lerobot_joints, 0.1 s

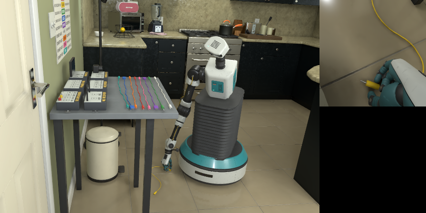R joints 18 13 33 69 -15 -35, 168 -309 13, -31 30 -90, 85 -34 -41, 1, tips 12 42 121, 17 72 107, 6 44 75, -10 40 66, -21 39 60. Torso joints 15. Base. Camera 2174 383 1338, -87 -36 -34, -40 92 6
{"j1.pos": 17.9, "j2.pos": 13.0, "j3.pos": 33.0, "j4.pos": 68.8, "j5.pos": -14.6, "j6.pos": -35.3, "grip.pos": 1, "thumb_x.pos": 12.4, "thumb_y.pos": 42.3, "thumb_z.pos": 120.6, "index_x.pos": 16.7, "index_y.pos": 72.1, "index_z.pos": 107.3, "middle_x.pos": 6.2, "middle_y.pos": 43.6, "middle_z.pos": 74.7, "ring_x.pos": -9.7, "ring_y.pos": 40.4, "ring_z.pos": 65.9, "little_x.pos": -20.8, "little_y.pos": 38.7, "little_z.pos": 59.6, "t1.pos": 15.5, "forward.pos": 0.0, "left.pos": 0.0, "turn_left.pos": 0.0}

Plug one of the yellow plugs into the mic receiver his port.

{"j1.pos": 21.7, "j2.pos": 13.9, "j3.pos": 26.2, "j4.pos": 80.9, "j5.pos": -15.1, "j6.pos": -48.1, "grip.pos": 1, "thumb_x.pos": 12.5, "thumb_y.pos": 42.1, "thumb_z.pos": 120.6, "index_x.pos": 16.7, "index_y.pos": 72.0, "index_z.pos": 107.7, "middle_x.pos": 6.2, "middle_y.pos": 43.4, "middle_z.pos": 74.3, "ring_x.pos": -9.8, "ring_y.pos": 40.4, "ring_z.pos": 65.1, "little_x.pos": -21.2, "little_y.pos": 38.8, "little_z.pos": 59.3, "t1.pos": 15.5, "forward.pos": -0.1, "left.pos": -0.1, "turn_left.pos": 0.0}
